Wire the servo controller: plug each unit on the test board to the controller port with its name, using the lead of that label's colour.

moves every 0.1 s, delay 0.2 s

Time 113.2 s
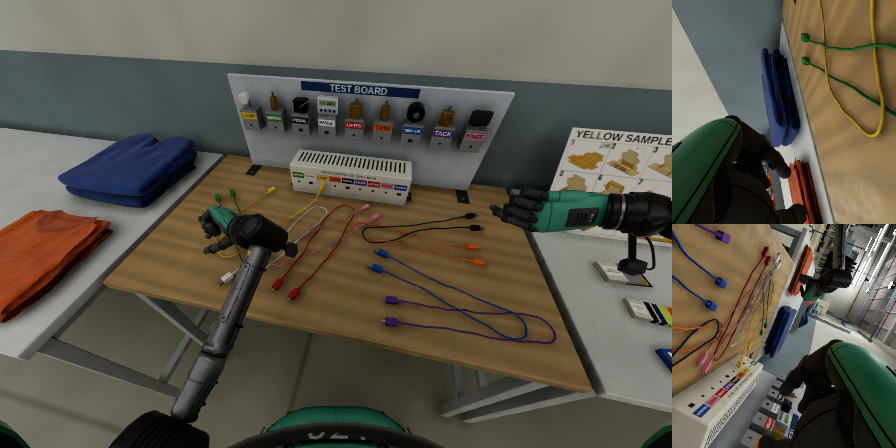C547 R590585345471537588406507466025t515519625i515575626m506543574r490540566l479539559e617575232 L425612339420558482527507404015t515475624i515433625m506456574r490460566l479461560e444605247 E500543

L503508501498483494500e512491523
L503509500498483494500e505490524
L502508500498483494500e502489524
L501508501498483494500e501488523
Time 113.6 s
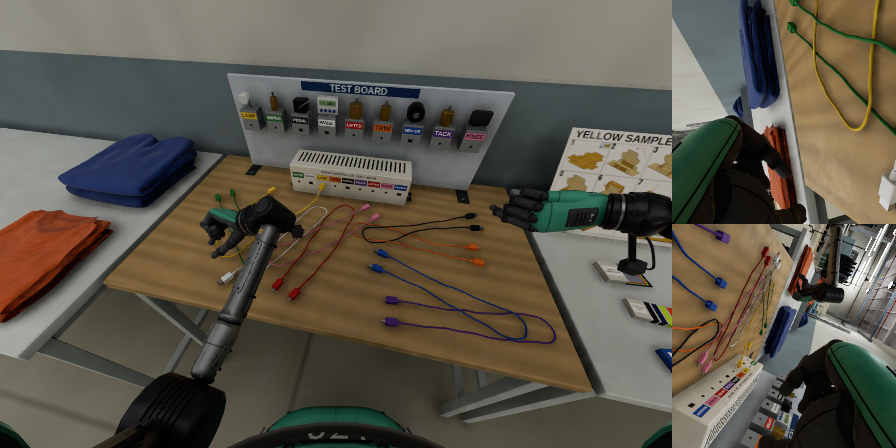C547 R590585345471537588406507466025t515519625i515575626m506543574r490540566l479539559e617575232 L427616339433563460552501415015t515475624i515433625m506456574r490460566l479461560e448602258 E500543

L501512501498487495500e501491516
L501519500499493497500e499495507
L501524499500497499500e498499501
L500526499e497501499
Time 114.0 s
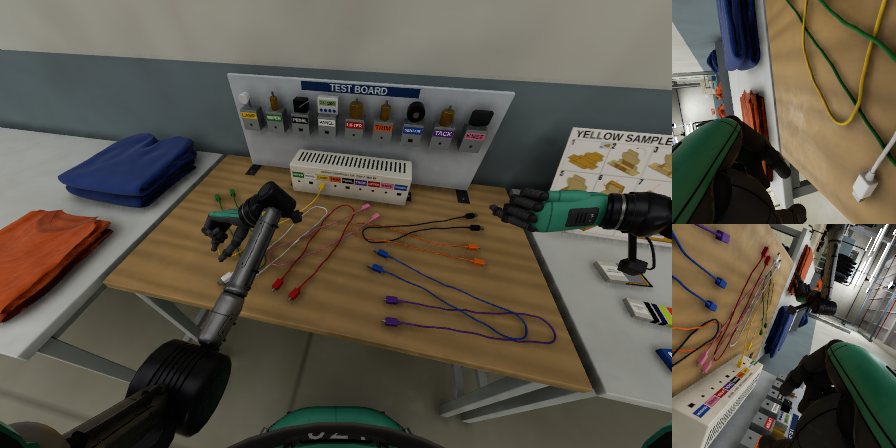C547 R590585345471537588406507466025t515519625i515575626m506543574r490540566l479539559e617575232 L428620338450566444571494430015t515475624i515433625m506456574r490460566l479461560e449597267 E500543

L500521500e496501500
L500510500
hold
hold
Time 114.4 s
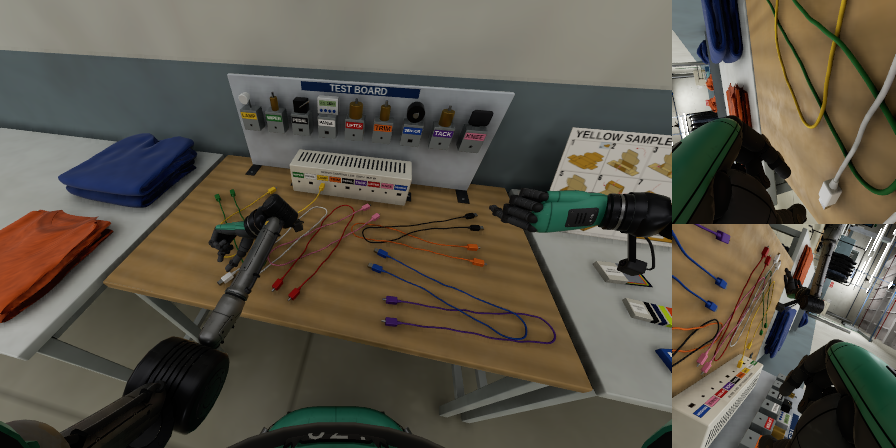C547 R590585345471537588406507466025t515519625i515575626m506543574r490540566l479539559e617575232 L429631338452566443573493432015t515475624i515433625m506456574r490460566l479461560e447597267 E500543

hold
hold
L504504498497499502500
L508508496494498504500
L507511495495498504500
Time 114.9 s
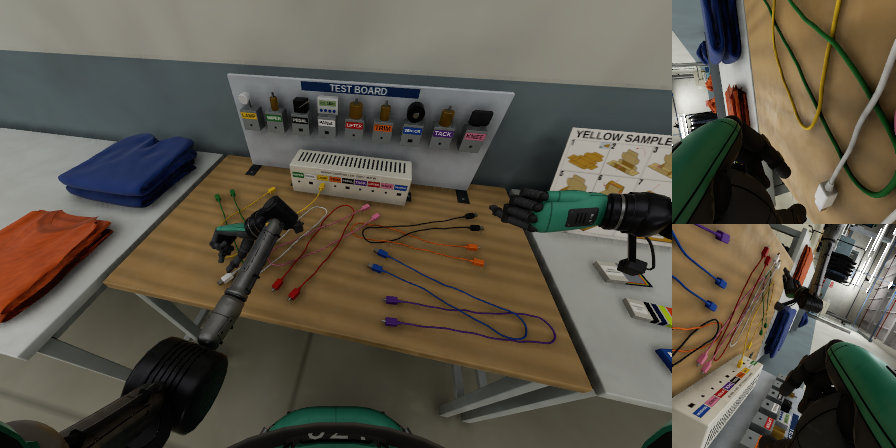C547 R590585345471537588406507466025t515519625i515575626m506543574r490540566l479539559e617575232 L429631338452567443573494432015t515475624i515433625m506456574r490460566l479461560e447597267 E500543

L503513495497499503500
L500514496e498500501
L498514497
L498509498
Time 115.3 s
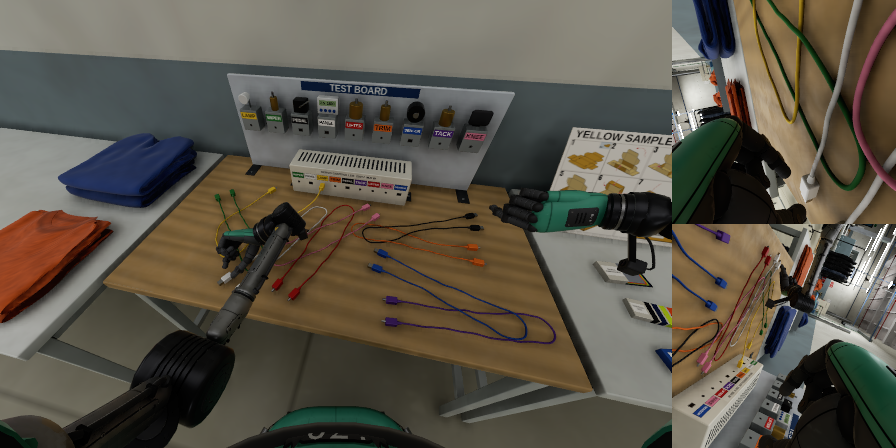C547 R590585345471537588406507466025t515519625i515575626m506543574r490540566l479539559e617575232 L431635336450561438575493434015t515475624i515433625m506456574r490460566l479461560e450596269 E500543

hold
hold
hold
Lt500495500i500504500
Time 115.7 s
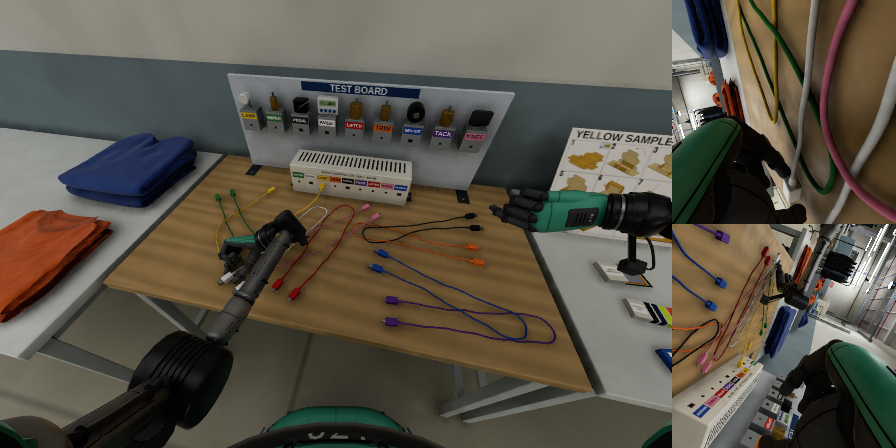C547 R590585345471537588406507466025t515519625i515575626m506543574r490540566l479539559e617575232 L431640335450560437575493434015t515475624i515433625m506456574r490460566l479461560e449596269 E500543

hold
Lt500495500i500504500
Lt500496500i500504500
L500500500t500497499i500504499r500500499
Lt501485495i502515495m500500498r500500498l500500498
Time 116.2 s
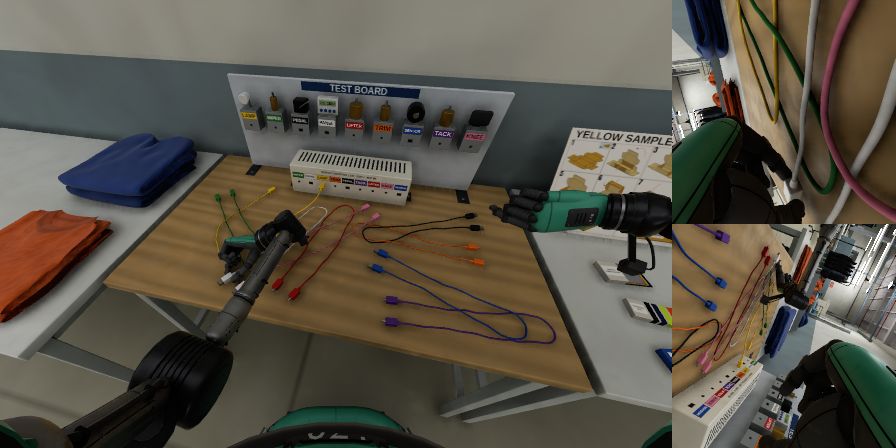C547 R590585345471537588406507466025t515519625i515575626m506543574r490540566l479539559e617575232 L431639335450560437575493434009t515470624i516436625m506456574r490460566l479461560e449596269 E500543

Lt500497499i500503499m500500501r499500500l500500499
Lt501486496i502514496m500500498r500499499l500500499
Lt503474490i505526489m500500497r500500497l500500498
L500499500t504468485i506532484
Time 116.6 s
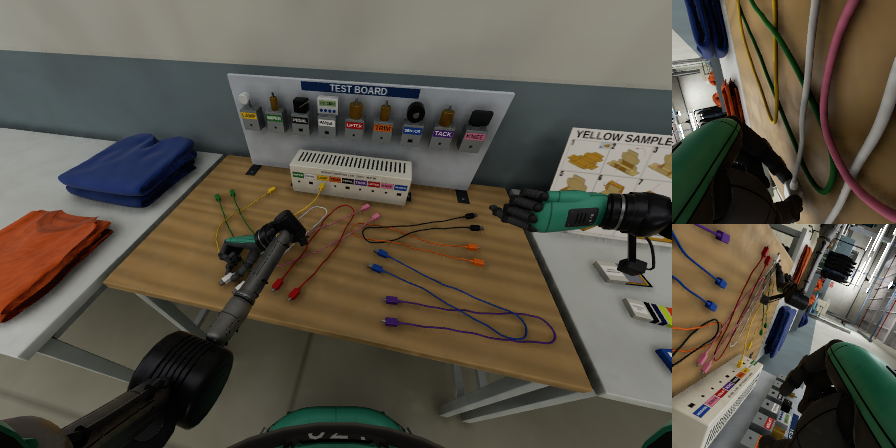C547 R590585345471537588406507466025t515519625i515575626m506543574r490540566l479539559e617575232 L431640335450560437575493434003t515466623i516440625m506456573r490460565l479461559e449596269 E500543

L500494500t504471487i506528486m500500497r500500497l501499497
L500488500t503475490i504524489m500500497r500500497
L499483500500499500500t503479492i504521491m500500497l501499498
L499480499t502483494i502517494m500500497r500500497l500500498
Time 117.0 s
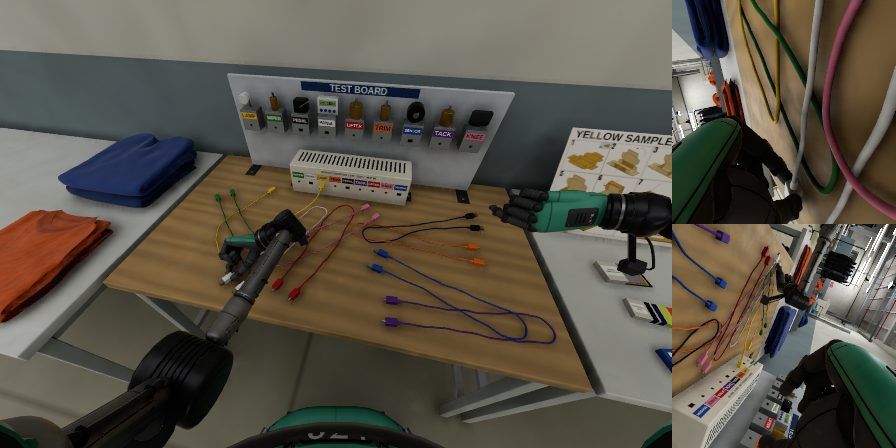C547 R590585345471537588406507466025t515519625i515575626m506543574r490540566l479539559e617575232 L431639335450560437575493434002t515465624i516441625m506456570r490460562l479460556e449596269 E500543

L500480500500500500500t503487496i498513495m500500497l500500498
L500483500t504491497i497510496m500500497r500499497l500500498
L500490500t504493498i500508497m500500497l500499498
Lt503494498i501506498m500499498
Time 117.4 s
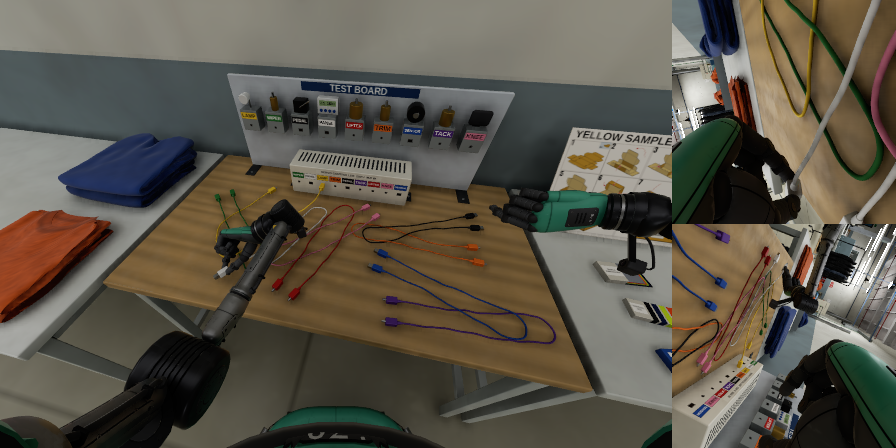C547 R590585345471537588406507466025t515519625i515575626m506543574r490540566l479539559e617575232 L431631335451560437575493434002t514465624i517440625m506456566r490460559l479460553e448596269 E500543

Lt501492498i501508498r499498499l500499499
Lt500487496i502513496
L500499500500501500500t501480493i503520492
L503497502500505500500t503470486i506530485
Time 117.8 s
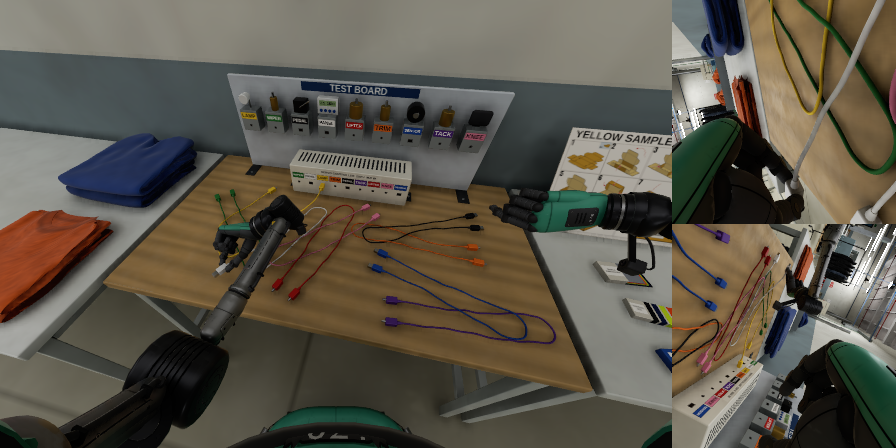C547 R590585345471537588406507466025t515519625i515575626m506543574r490540566l479539559e617575232 L431628335450560437575493434004t517466624i516439625m506455563r490459557l478459551e447596269 E500543

L506495504500510500500t504468485i507533483
L509493506500515500500t504467484
L510492506500518500500i507533482
L510492506500518500500
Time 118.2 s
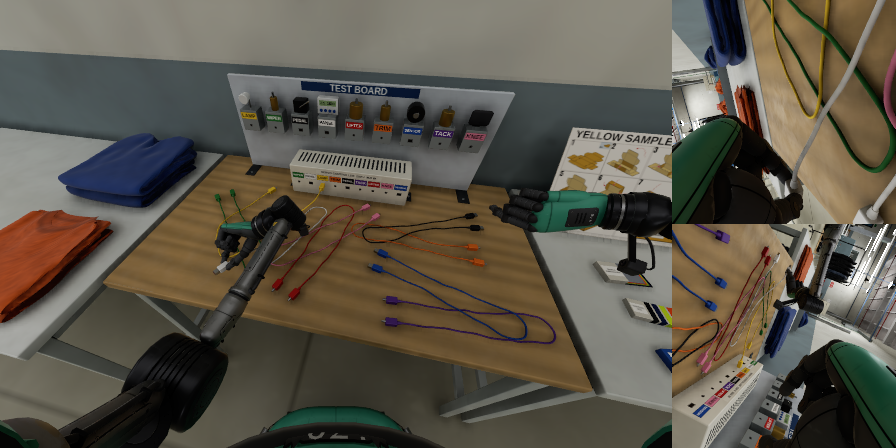C547 R590585345471537588406507466025t515519625i515575626m506543574r490540566l479539559e617575232 L432627336446560441570493429002t516465624i516440625m506455563r490458556l478458551e447597267 E500543

L510492507500519500500r500499499
L510491507500519500500
L510492507500519500500
L510494508500519500500
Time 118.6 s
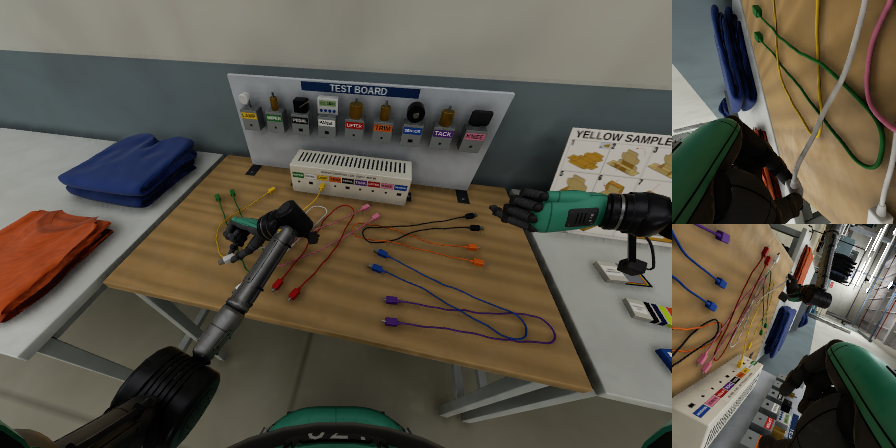C547 R590585345471537588406507466025t515519625i515575626m506543574r490540566l479539559e617575232 L436624340432560458547493412002t516465624i516440625m506455563r490457556l478458551e444600263 E500543

L510495508500519500500
L510497508500518499500
L510498508500518499500
L510499508500519500500e481500495
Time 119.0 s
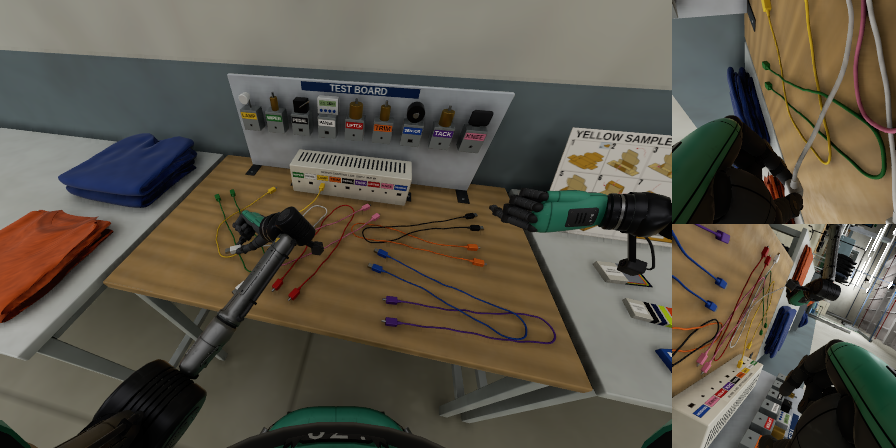C547 R590585345471537588406507466025t515519625i515575626m506543574r490540566l479539559e617575232 L439621344424560476524492403002t516465624i516440625m506455563r490457556l478458551e440601259 E500543

L511499509500519500500e480499496
L510499509500519500500e483499495
L510498508500519499500
L510498508500519499500
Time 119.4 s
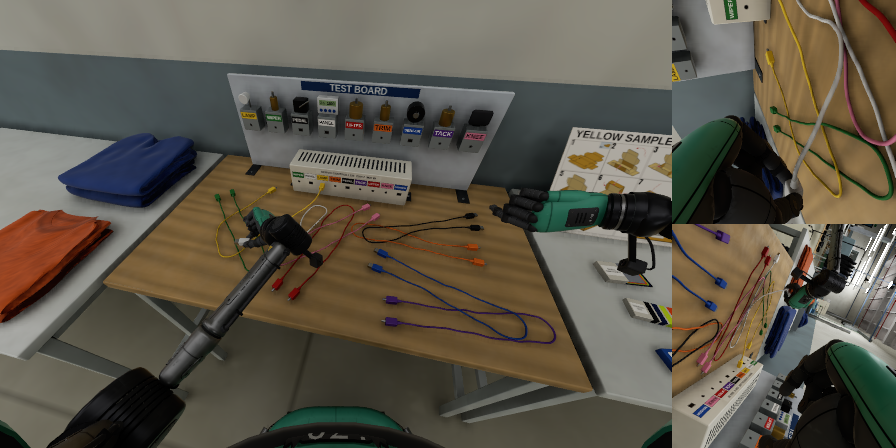C547 R590585345471537588406507466025t515519625i515575626m506543574r490540566l479539559e617575232 L444620349420560501493492401002t516465624i516440625m506455563r490457556l478458551e433601257 E500543

L510499509500519499500
L509499509500519500500
L509499509500519500500t503468484
L509499509500519499500
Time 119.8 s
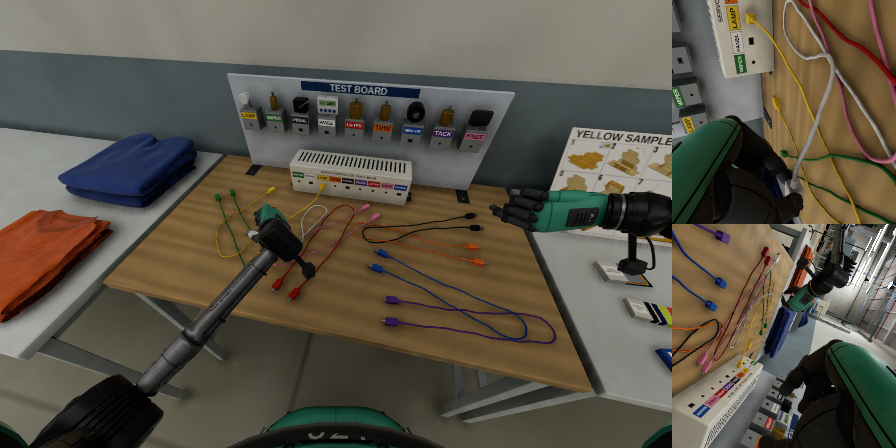C547 R590585345471537588406507466025t515519625i515575626m506543574r490540566l479539559e617575232 L448620353423561521468492406002t516465624i516440625m506455563r490457556l478458551e426601254 E500543

L509499509500519499500
L508498509500519499500
L509498509500519499500
L509498509500519499500
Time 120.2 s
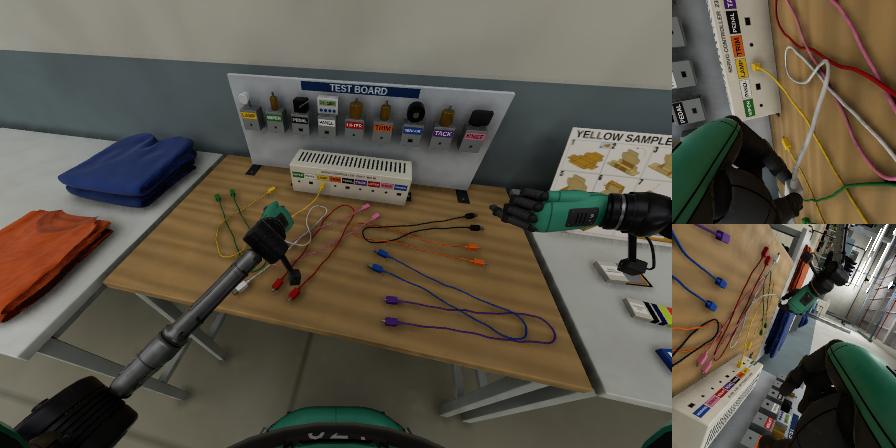C547 R590585345471537588406507466025t515519625i515575626m506543574r490540566l479539559e617575232 L453620358433561541443492419002t516465623i516440625m506455563r490457556l478458551e419598253 E500543

L508499509500519499500
L508499510500519499500
L508499510500519499500
L508499510500519499500
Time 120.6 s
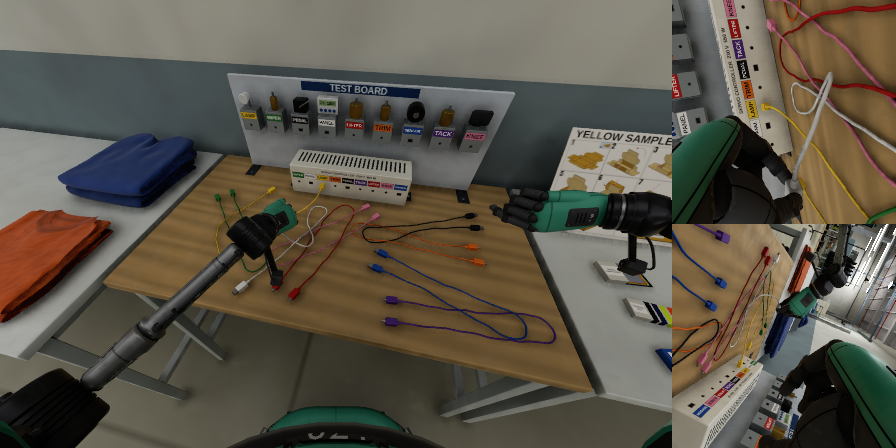C547 R590585345471537588406507466025t515519625i515575626m506543574r490540566l479539559e617575232 L458619363450562561420492441002t516464623i516440625m506455563r490457556l478458551e411594255 E500543

L508499510500519500500
L508499511500519500500
L508499511500519499500
L508499510500519499500
